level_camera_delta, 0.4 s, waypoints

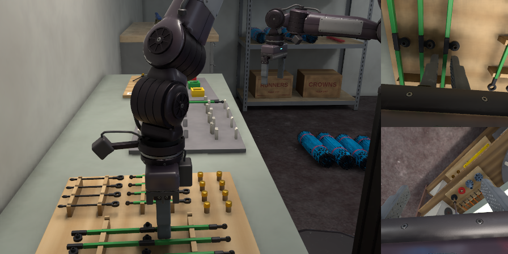R 295 331 1404, 0 100 0, -63 0 -78, 110. L -43 370 544, 0 100 0, -7 0 100, 18. Base. Camera 412, 0 35 94, 100 0 0

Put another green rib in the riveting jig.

R500500500500500500500 L500500500500500500482 B500500500
